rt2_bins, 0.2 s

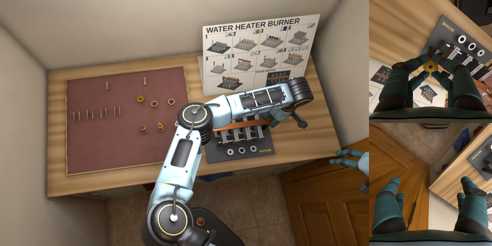R 547 -77 241, 0 0 -100, 0 100 0, 112, tips 19 -66 131, 19 66 131, -19 66 131, -19 -66 131. L 568 205 146, 0 0 -100, -99 17 0, 2, tips 19 9 130, 19 -9 130, -19 -9 130, -19 9 131. Base. Camera 121 231 1077, 22 20 -95, 67 -74 0

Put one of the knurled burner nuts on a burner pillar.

0 128 128 128 128 128 128 0 128 128 128 128 128 128 128 128 128 128 128 128 128 128 126 128 128 128 255 128 128 128 128 128 128 128 128 128 128 128 128 128 128 128
